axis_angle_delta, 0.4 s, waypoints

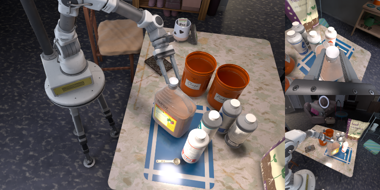R 366 -422 318, -1 -82 -57, -100 2 0, 40. Camera -23 -911 1021, 27 53 -80, 90 -43 2

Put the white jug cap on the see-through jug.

position: 0.0 0.0 -1.6; rotation: 0.72 -0.47 0.51 0.1; gripper: 3.3
